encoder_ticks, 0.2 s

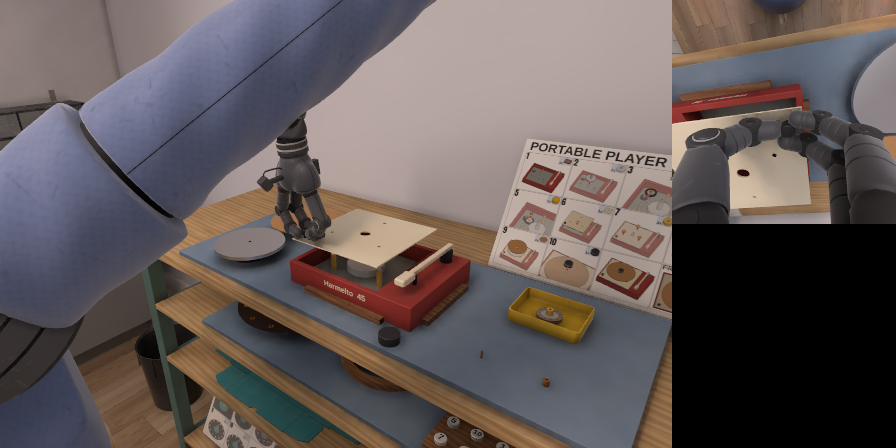R joints 126 22 -116 120 -67 18 107, 647 -39 117, 10 -5 -99, 22 97 -2, 0, tips 0 -13 158, 15 14 159, -15 3 159. Torso joints 568. Base. Camera 29 -657 506, 69 61 -39, 65 -76 -3
3483,2298,733,3415,1281,2252,3271,0,0,-13,158,15,14,159,-15,3,159,568,0,0,2048

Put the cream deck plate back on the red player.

3479,2297,731,3417,1280,2244,3273,0,0,-1,150,15,1,153,-15,0,156,568,0,0,2048
